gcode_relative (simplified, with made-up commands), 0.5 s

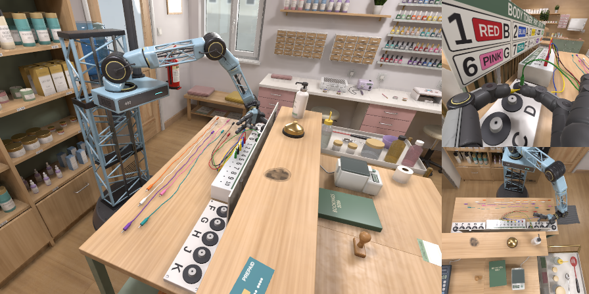R 707 393 81, 62 -77 -15, -78 -62 0, 17, tips 0 -21 157, 30 124 157, 0 19 160, -30 124 157. Camera 1168 -727 682, -46 72 -52, 83 56 4

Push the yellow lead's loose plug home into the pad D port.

G91 G1 X-52.1 Y-19.2 Z47.1 A17.5 B13.5 C-5.4 S34.8
M100 (thumb) 0.0 -10.6 0.6
M100 (middle) 0.0 9.6 0.0
